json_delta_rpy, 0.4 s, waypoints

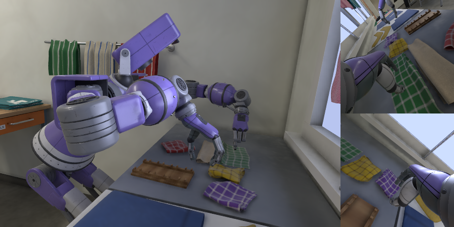R 471 -170 894, 0 0 -100, 100 -5 0, 45, tips 15 17 124, 21 76 125, 4 77 125, -12 77 122. L 589 178 833, 0 0 -100, 1 100 0, 31, tips 15 -15 125, 15 -78 126, 6 -43 75, -10 -40 66. Base. Camera 503 -798 1157, -22 95 -21, 97 23 6

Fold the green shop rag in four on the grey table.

{"right": {"position": {"x": -0.1, "y": 0.2, "z": -0.1}, "thumb": {"thumb_x": 0.1, "thumb_y": -0.1, "thumb_z": 0.0}, "index": {"index_x": 0.0, "index_y": 0.1, "index_z": 0.0}, "middle": {"middle_x": 0.0, "middle_y": 0.1, "middle_z": 0.0}, "ring": {"ring_x": 0.0, "ring_y": 0.1, "ring_z": 0.0}}, "left": {"position": {"x": -0.1, "y": -2.0, "z": -12.7}, "rotation": {"roll": 0.0, "pitch": 0.0, "yaw": 1.5}, "grip": 0.24, "thumb": {"thumb_x": -0.1, "thumb_y": -4.9, "thumb_z": -0.9}, "index": {"index_x": 0.1, "index_y": 8.1, "index_z": -1.0}, "middle": {"middle_x": 0.0, "middle_y": 0.1, "middle_z": -1.1}, "ring": {"ring_x": 0.0, "ring_y": 0.0, "ring_z": -0.1}}}
